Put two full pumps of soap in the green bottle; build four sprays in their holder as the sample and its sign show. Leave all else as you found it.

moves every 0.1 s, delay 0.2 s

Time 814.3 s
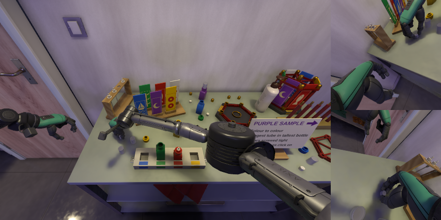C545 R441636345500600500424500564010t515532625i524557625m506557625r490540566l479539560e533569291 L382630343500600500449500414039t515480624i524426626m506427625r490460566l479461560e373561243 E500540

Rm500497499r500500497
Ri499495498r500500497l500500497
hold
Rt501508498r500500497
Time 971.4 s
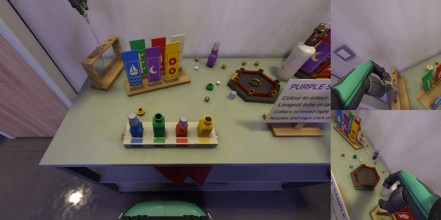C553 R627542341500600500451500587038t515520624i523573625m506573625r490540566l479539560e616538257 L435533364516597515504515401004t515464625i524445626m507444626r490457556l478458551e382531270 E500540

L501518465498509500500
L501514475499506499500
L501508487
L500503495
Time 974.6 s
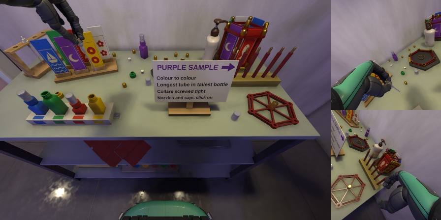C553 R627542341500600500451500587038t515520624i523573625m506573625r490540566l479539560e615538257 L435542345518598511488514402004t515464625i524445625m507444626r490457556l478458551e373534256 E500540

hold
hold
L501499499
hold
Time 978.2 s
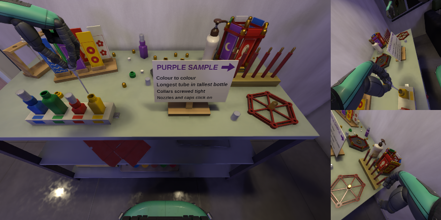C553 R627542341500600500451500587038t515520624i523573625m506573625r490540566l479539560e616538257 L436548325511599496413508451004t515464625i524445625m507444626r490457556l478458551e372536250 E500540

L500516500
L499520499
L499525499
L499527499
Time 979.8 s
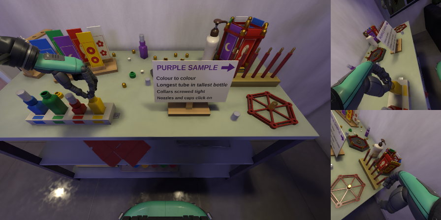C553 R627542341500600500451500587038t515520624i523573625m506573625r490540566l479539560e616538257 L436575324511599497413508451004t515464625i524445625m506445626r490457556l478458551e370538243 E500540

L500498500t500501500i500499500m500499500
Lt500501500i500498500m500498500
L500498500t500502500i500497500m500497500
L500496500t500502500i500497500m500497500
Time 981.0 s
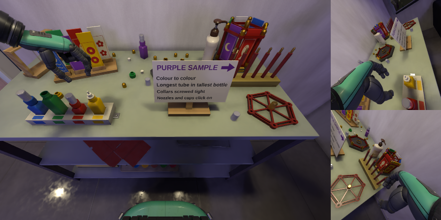C553 R627542341500600500451500587038t515520624i523573625m506573625r490540566l479539560e616538257 L424566340509600498418506443043t515482624i524424626m506425625r490458563l478460557e373540253 E500540

L455518520501492503500r500501501l500500501
L455521517501492503500r500501501e500500500
L454524511501492503500
L454526506501492503500r500501501l501500501
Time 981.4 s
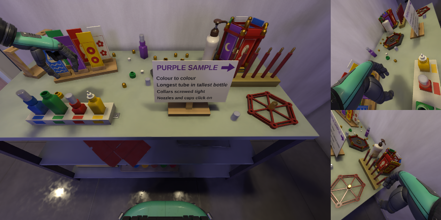C553 R627542341500600500451500587038t515520624i523573625m506573625r490540566l479539560e616538257 L406574350505600499425503434043t515483624i524424626m506424625r490459565l478460558e374541255 E500540

L457528500500492503500
L461528498500493503500r500500501l501501501
L472526497500495503500
L485522498500497502500
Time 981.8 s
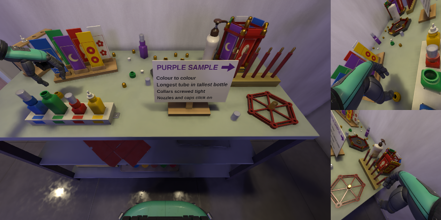C553 R627542341500600500451500587038t515520624i523573625m506573625r490540566l479539560e616538257 L389584351502600500432501426043t515483624i524424626m506424625r490460566l479460559e373542253 E500540

L495513499
hold
L501500500
hold
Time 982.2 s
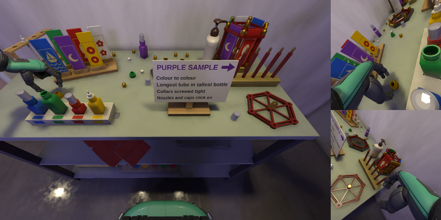C553 R627542341500600500451500587038t515520624i523573625m506573625r490540566l479539560e616538257 L383592350500600500435500424043t515483624i524424626m506424625r490460566l479461560e373543251 E500540

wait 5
L500501500t500498500i500502500m500501500
L501503500t501493499i500504499m500503499r500500498l500500499
L501505499t500498500i500501500m500501500r500500499l500499500
L500505499t500495499i500503499m500503499l500500499
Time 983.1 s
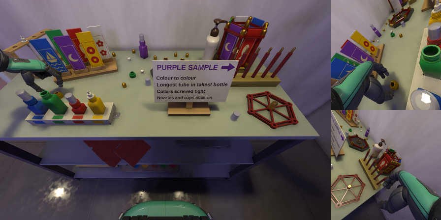C553 R627542341500600500451500587038t515520624i523573625m506573625r490540566l479539560e616538257 L383592350500600500435500424042t515482624i524425626m506425625r490460566l479461560e373544251 E500540

L500505499t500501500i500500501m500500501r500500501l500500501
L500505499
L500506499i500499500
L500506499
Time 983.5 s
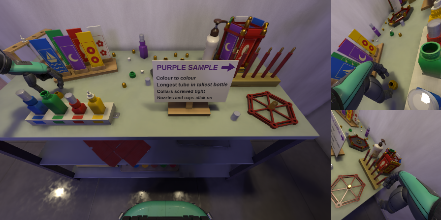C553 R627542341500600500451500587038t515520624i523573625m506573625r490540566l479539560e616538257 L383595350500600500435500424036t515478624i524427625m506427625r490460566l479461560e373544251 E500540

L501506499501500499500
L501505499
L500505500
L500505500
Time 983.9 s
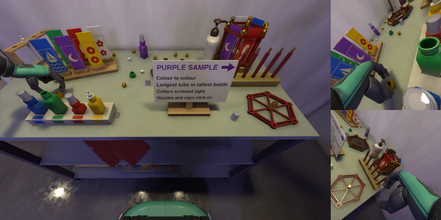C553 R627542341500600500451500587038t515520624i523573625m506573625r490540566l479539560e616538257 L384597350500600500435501424037t515479624i524427625m506426626r490460566l479461560e373545250 E500540

L500506500
L500506500
L500505500
L500503500
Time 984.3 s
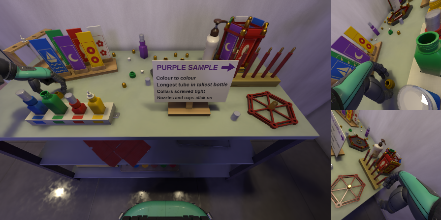C553 R627542341500600500451500587038t515520624i523573625m506573625r490540566l479539560e616538257 L384600350501600501435501424037t515479624i524427625m506426626r490460566l479461560e373545250 E500540

L500503500
hold
L500502500
L500502500
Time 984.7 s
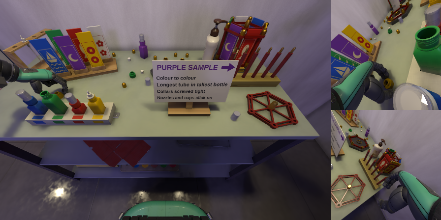C553 R627542341500600500451500587038t515520624i523573625m506573625r490540566l479539560e616538257 L384601350501600501435501424037t515479624i524427625m506426626r490460566l479461560e373546251 E500540

L500503499
L499503499
L500500500
hold
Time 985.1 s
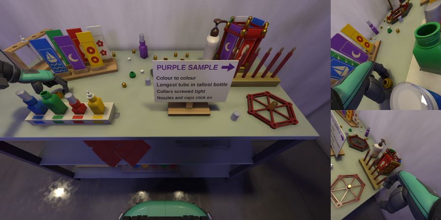C553 R627542341500600500451500587038t515520624i523573625m506573625r490540566l479539560e616538257 L384602350501600501435501424037t515479624i524427625m506426626r490460566l479461560e373546251 E500540

Lt500501501
hold
Lt499501501
hold
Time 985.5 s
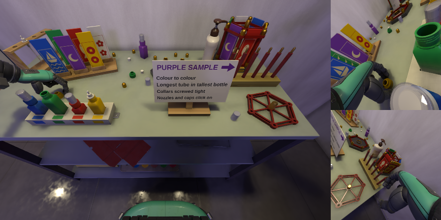C553 R627542341500600500451500587038t515520624i523573625m506573625r490540566l479539560e616538257 L384602350500600501435501424037t515479625i524427625m506426626r490460566l479461560e373546251 E500540

L499500499t499498500i500501501m500503500
Lt500494500i500504501m500506500
L498499499i500505500
Lt500494500i500507500m500506500
Lt500494500i500507500m500506500
Lt500497500i500506500m500503500
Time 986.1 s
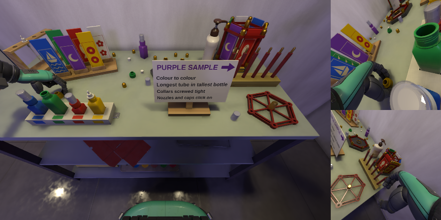C553 R627542341500600500451500587038t515520624i523573625m506573625r490540566l479539560e616538257 L383602350500600500435501424028t515474625i524431626m506432626r490460566l479461560e373546251 E500540

Lt500496499i500503499m500502499l500500499
Lt501487496i499506498m500506497r500500498l500500498
Lt502478493i498509497m500510496r500500497l501500497
L500498500t502475491i498511496m500511495
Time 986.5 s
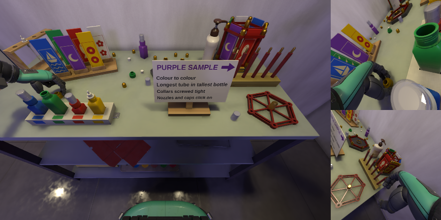C553 R627542341500600500451500587038t515520624i523573625m506573625r490540566l479539560e616538257 L383602350501600501435501424024t515474625i524435626m506434626r490460566l479461560e373546251 E500540

L500488500m500512495r500500497l501499497
L501474499500499500500i498512496r500500497
L506462497500497500500t502477492l500500498
L512456494500495500500r500500497l500500498
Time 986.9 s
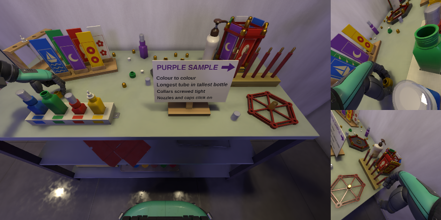C553 R627542341500600500451500587038t515520624i523573625m506573625r490540566l479539560e616538257 L383599350501600501435501424021t515471624i524435625m507434625r490460562l479460556e373545250 E500540

L521456490500492500500
L530459486500490500500t503477492r500499497l500499498
L536464483499489500500
L538466482499489500500r500499498l500499498
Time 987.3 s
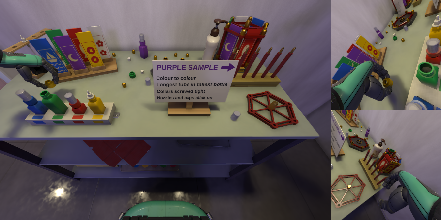C553 R627542341500600500451500587038t515520624i523573625m506573625r490540566l479539560e616538257 L388583347500600501441501419021t515471624i524435625m507434625r490460560l479460554e371540246 E500540

L540469482500489499500
L542471481500489499500
L543474480499489499500r499499499l500499499
L544476480499489499500
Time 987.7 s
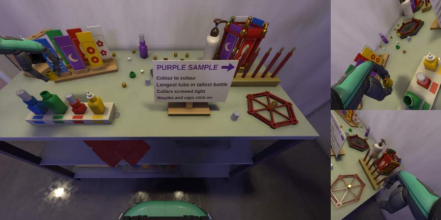C553 R627542341500600500451500587038t515520624i523573625m506573625r490540566l479539560e616538257 L404568340499600501455500411021t515471624i524435625m507434625r491459557l478459552e368535240 E500540

L546482479500489499500
L546487479500489500500r500498499
L541501482499490500500
L533515486499492499500e504504513
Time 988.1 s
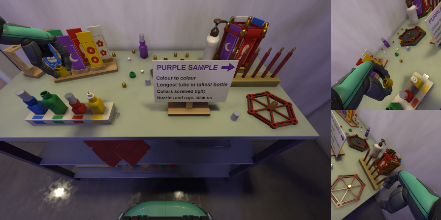C553 R627542341500600500451500587038t515520624i523573625m506573625r490540566l479539560e616538257 L425558330500600501472501404021t515471624i524435625m507434625r490458556l478458551e369534243 E500540

L519524491499495499500
L506524497
L500517499500499500500
hold
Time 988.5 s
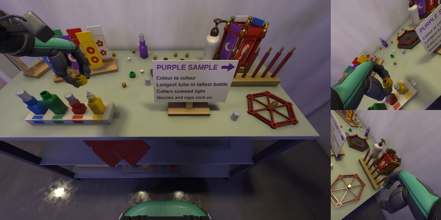C553 R627542341500600500451500587038t515520624i523573625m506573625r490540566l479539560e616538257 L437563325500600500482500402021t515471624i524435625m507434625r490457556l478458551e370536246 E500540

hold
hold
L500501500
L499503500
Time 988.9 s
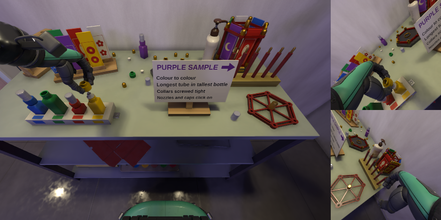C553 R627542341500600500451500587038t515520624i523573625m506573625r490540566l479539560e616538257 L437567325500600500483500401021t515471624i524435625m507434625r490457556l478458551e370536245 E500540

L499505499
L499505499
L500505500
L500506500
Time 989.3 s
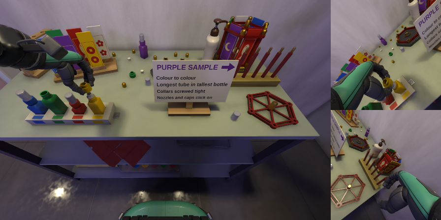C553 R627542341500600500451500587038t515520624i523573625m506573625r490540566l479539560e616538257 L437569324499600500483500401021t515471624i524435625m507434625r490457556l478458551e370536244 E500540

L500506500
L499505500
L500505500
L500506500
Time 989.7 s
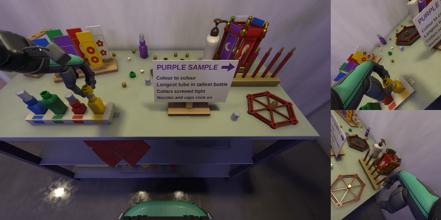C553 R627542341500600500451500587038t515520624i523573625m506573625r490540566l479539560e616538257 L437571325500600500483500401021t515471624i524435625m507434625r490457556l478458551e370537244 E500540

L500506500
L500505499
L500505499
L500505500
